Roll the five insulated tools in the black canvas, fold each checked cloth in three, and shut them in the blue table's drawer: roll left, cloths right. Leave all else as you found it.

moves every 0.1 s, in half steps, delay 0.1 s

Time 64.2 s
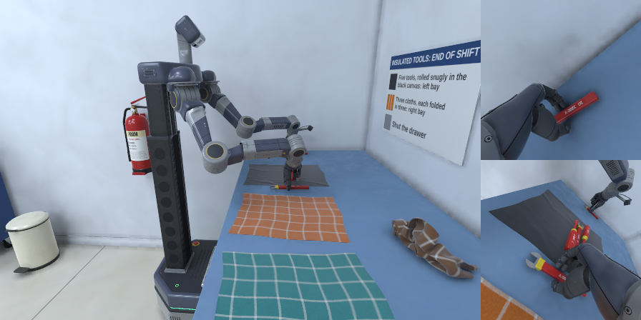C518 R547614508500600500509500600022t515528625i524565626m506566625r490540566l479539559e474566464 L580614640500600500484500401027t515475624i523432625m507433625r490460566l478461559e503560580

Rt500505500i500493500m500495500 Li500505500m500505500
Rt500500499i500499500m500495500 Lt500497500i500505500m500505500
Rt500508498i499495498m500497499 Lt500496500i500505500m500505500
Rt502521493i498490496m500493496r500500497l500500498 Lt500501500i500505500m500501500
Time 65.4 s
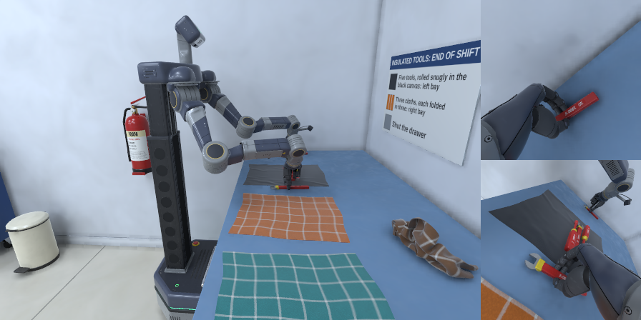C518 R547614508500600500509500600013t515533624i524561626m505561625r490540560l479539554e474566464 L580614640500600500484500401013t515469624i523441625m505441625r490460561l479460556e503560580

Rr500501498l500501498
R498496502 Lr500499498l500499498
R498488502m500486493r499501498l500501499 L498488500
R498478502 L496478498
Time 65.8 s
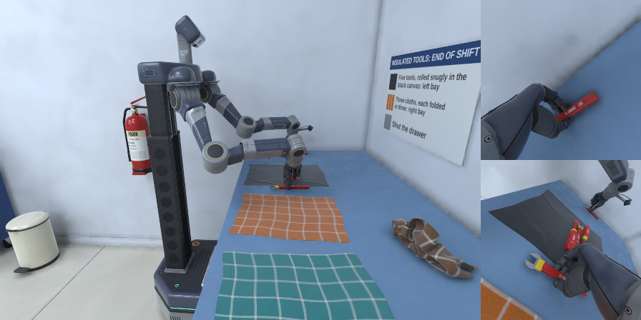C518 R547613508499600500509500600013t515533624i524561626m505561625r490541557l478541552e474566464 L579614640500600500484500401013t515469624i523441625m505441625r490459558l479459553e503560580

R498474502 L496472496r499499499l500499498
R500472504 L496472496
R500472504 L496472498e506484492
R498474504 L496476498r500499499
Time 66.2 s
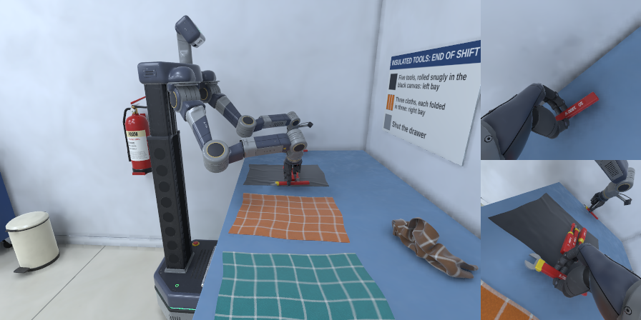C518 R547608508500600500509500600013t515533624i524560626m506561625r490542556l478541552e475564463 L579608639500600500484500401013t515469624i523441625m505441625r490458557l478458551e503559578

R498484502 L496486500
L498494500
hold
hold
